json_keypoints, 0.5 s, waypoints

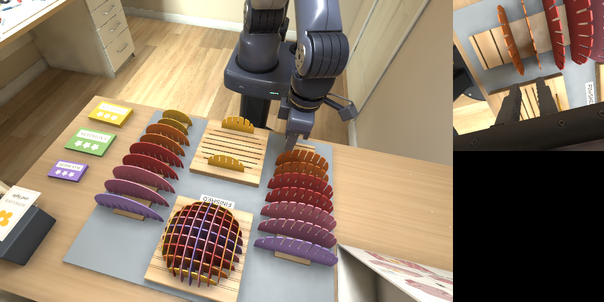R 477 148 993, 0 -1 -100, 100 0 0, 24. Base. Camera 879 85 1441, -59 -14 -80, -25 97 2
{"arm": {"points": [477.0, 149.0, 1113.2, 454.9, 148.1, 993.2, 498.9, 148.3, 993.2]}, "base": [0.0, 0.0, 0.000]}

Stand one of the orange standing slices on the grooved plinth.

{"arm": {"points": [460.3, 203.1, 1102.4, 438.2, 203.0, 982.4, 482.2, 203.2, 982.4]}, "base": [-0.1, -0.1, 0.000]}
